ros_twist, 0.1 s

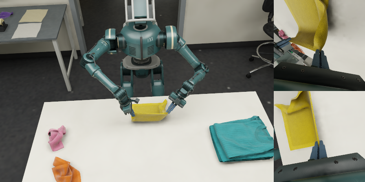R 530 -78 909, -1 34 -94, 100 0 -1, 3. L 524 156 917, 37 -61 -70, 43 78 -45, 3. Base. Camera 1670 -32 2281, -70 -1 -71, 3 100 -4

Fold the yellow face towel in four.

right_twist: {linear: {x: 0.075, y: 0.001, z: -0.073}, angular: {x: 0.00, y: 0.00, z: 0.00}}
right_gripper: {position: 0.000}
left_twist: {linear: {x: 0.074, y: 0.001, z: -0.072}, angular: {x: -0.01, y: 0.03, z: 0.10}}
left_gripper: {position: 0.001}
cmd_vel: {linear: {x: 0.000, y: 0.000}, angular: {z: 0.00}}
